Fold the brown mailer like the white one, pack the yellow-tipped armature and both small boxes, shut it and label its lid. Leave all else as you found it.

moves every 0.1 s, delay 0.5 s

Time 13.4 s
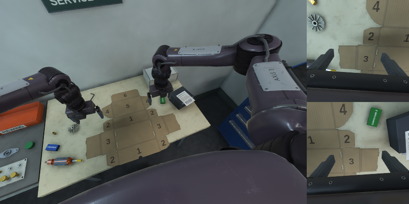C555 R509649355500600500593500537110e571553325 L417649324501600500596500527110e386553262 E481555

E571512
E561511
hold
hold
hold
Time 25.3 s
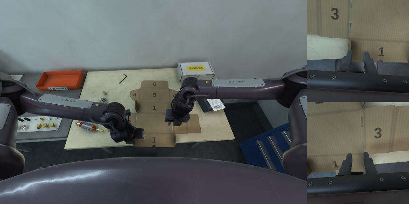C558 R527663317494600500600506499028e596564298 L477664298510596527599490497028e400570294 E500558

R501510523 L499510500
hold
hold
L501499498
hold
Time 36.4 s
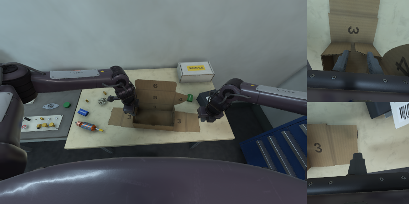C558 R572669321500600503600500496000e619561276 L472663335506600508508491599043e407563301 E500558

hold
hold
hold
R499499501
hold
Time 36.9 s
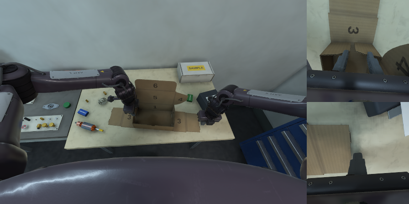C558 R574680321500600500600500497000e616565280 L472663335506599508508491599043e407563301 E500558

hold
R499500500
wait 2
R498505500
R496509500
R493507500
R491502500501500499500
R493499500508499499500
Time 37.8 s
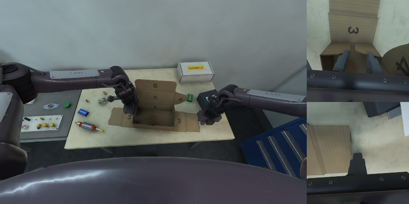C558 R574679321500600500600500497000e616565280 L472663335506599508508491599043e407563301 E500558

R495496500515500499500
R495492501518502500500
R494486501518503500500
R492477501515504501500
R489470501511503503500
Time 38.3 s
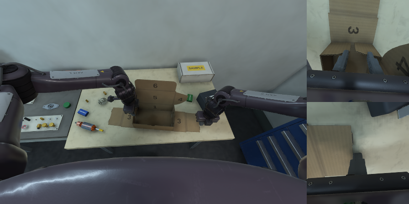C558 R572682322501600501600499497000e614566281 L471663335506599508508491599043e406563301 E500558

R485467502507500504500
R480466502502497505518
R474466503498496507500
R469468503495497509540
R466472504494497511540
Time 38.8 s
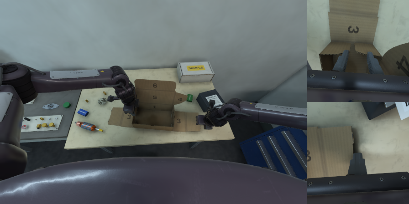C558 R571676321503596529600499492000e622564270 L471663335506599508508491599043e406563301 E500558

R465476504495496513540e497493508
R465483504496496515540
R465492504496496516540
R464501504496496516540
R464508504497497516540
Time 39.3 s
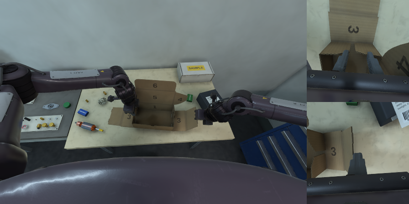C558 R561658323492595531599510495000e624559266 L472663335506599508508491599043e406563301 E500558

R465516503499497516533
R467522502501497516500
R467521498502497515500
R469516494501498513500e491517508
R480512495501499508500e493510507
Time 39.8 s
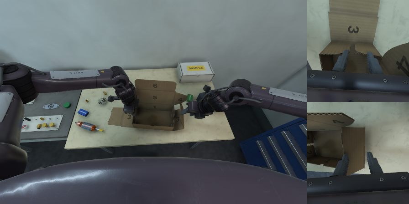C558 R542652325464591521593537500049e622559270 L472664335506599508508491599043e407563301 E500558

R491510498501500503494
R498511500502500498500
R500514500503501492484
R500517501503503487500
R499515501503503485479
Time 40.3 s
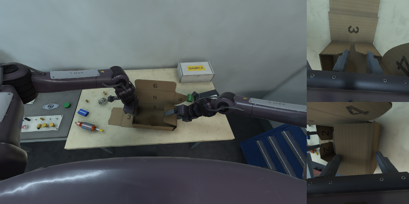C558 R524661325439577518579562504082e618568274 L472663335506599508508491599043e407563301 E500558

R500515502503503484500
R499515503503504484490
R502514503503505482485
R503511503503505482479
R504507503503505483500 L498508497
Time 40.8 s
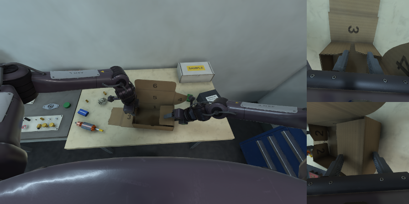C558 R523668325445581523583555505067e615571278 L471664335506599508508491599043e406563301 E500558

R503504503503505484490
R507503503504505484490
R510502503506505486490
R509501503504503491490
R508501502502501495490
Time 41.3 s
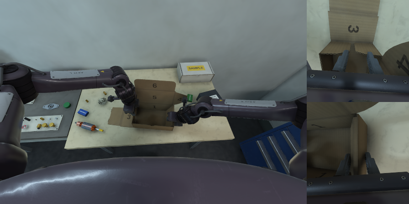C558 R526674326477592531597524499026e607574287 L472664335506599509508491599043e407563301 E500558

hold
R506501501500500496490
R505502501500500496490
R504502501500501497491
hold
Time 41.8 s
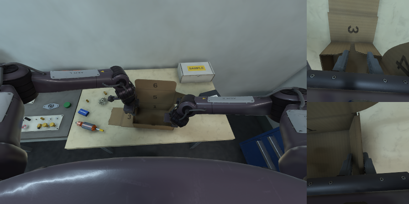C558 R528674327501592538600503492023e598577293 L472663335506599508508491599043e408563301 E500558

hold
hold
R503501501500500498495
R503500501500500498495
hold
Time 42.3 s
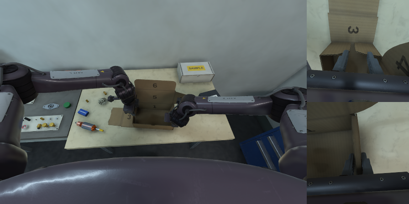C558 R528673327501592539600502492014e598577293 L472664335506599508508491599043e407563301 E500558

R501499501
hold
hold
R502506501
R503513501500500500500e498501501
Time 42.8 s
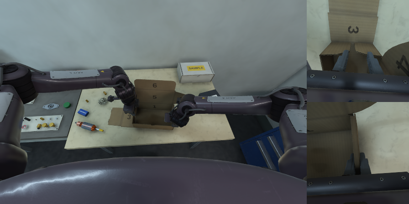C558 R529673327503592539600500492009e597577294 L472664335506599508508491599043e407563301 E500558

R504518501
R505521500500501499503
R506522499
R506521499500501500495
R505517498
R505516498499501499495
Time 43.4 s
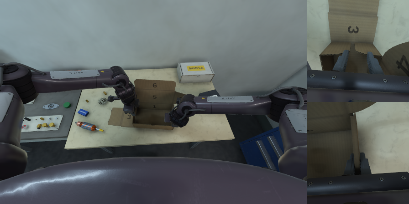C558 R529674327502592539600500493010e597577294 L472664336506599509508491599043e407563301 E500558

R505515499500500499497
hold
R505513500
hold
hold
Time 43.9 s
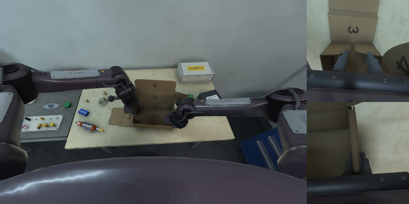C558 R530679328502592539600501493013e597579294 L472664336506599509508491599042e408564302 E500558

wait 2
R505510500503500499503 L490492495495512504466
R505508500 L480478494492525507465e499478503
R505507501 L475478497495530505500e494476500
L470490496498531503460
R505507500503500499503 L467498496499531501465
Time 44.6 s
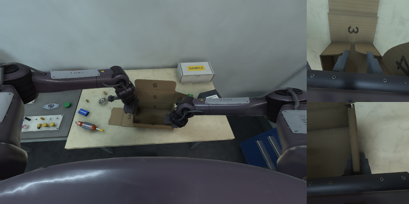C558 R530680328502593537600500493010e596579295 L472664336506599509508491599042e408563302 E500558

R504507500503500499495 L467500497500530500500
L467503498500530500500
L468506499500531501500
R504508499 L470508500500531501500
L471511499500531500500e490494491
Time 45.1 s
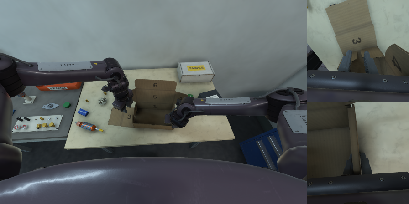C558 R530679327502593537600500493013e596578294 L461656333500600500548500588021e404555300 E500558

R504508499502499499497 L472515500500531500500
L473518502500531500500e494506494
L475525501500529500500e494513493
L479529501500525500500e496519494
L487531500500516500500e501522498
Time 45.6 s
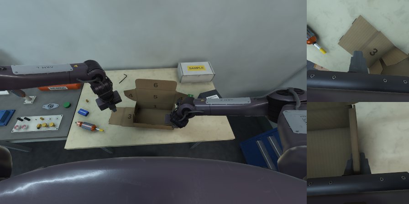C558 R530679327503593537600500493009e597578293 L443659332500600500588500547000e394552293 E500558

L496530499e506520503
L501518500501502501500e506512504
Le504503504
hold
hold
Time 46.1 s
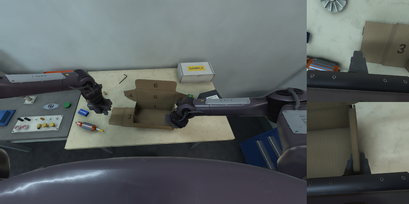C558 R530680327503593537600500493009e597579293 L428671333500600499600500494000e391556289 E500558

hold
hold
L503505502
L506510504
L509507502
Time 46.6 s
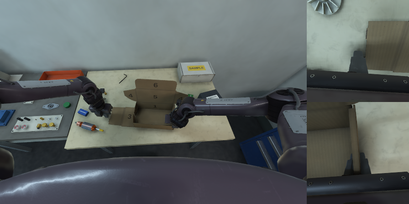C558 R530679327503593537600500493009e597578293 L427679333500600500599500488000e392560290 E500558

L509501500501500499500
L508499500508501499500
L505496499515500499500
L504492499518498498500
L505486499518497497500
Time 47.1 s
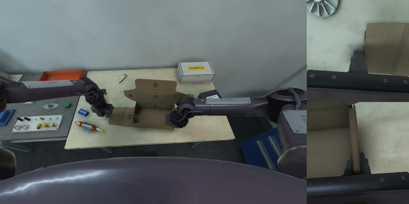C558 R530679327503593537600500493009e597578294 L428682334499600500599501488000e394562291 E500558

L508478499514496496500
L511471499510497495500
L516466500506500495500
L520465499502502495518
L526466499497503494500
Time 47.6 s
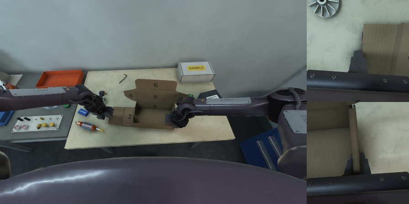C558 R530679327503593537600500493009e597578294 L430679334501598521599502490000e388561285 E500558

R503508499502500500500 L530468498493504492540e502489505
L534471497492504489540e505490507
L536476497492504487540e503493506
L535484498493504486540e503497506
L534492498494504485540
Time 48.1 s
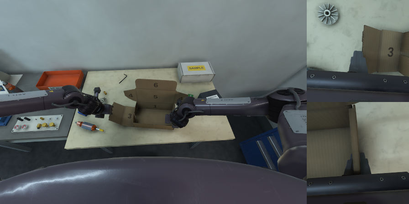C558 R530679327503593537600500493009e597578294 L436663334508594533600495492000e380557274 E500558

L535501499495503485532
L537508498495503485521
L536516498496503485500
L534522498498503485500
L532521494499502485500
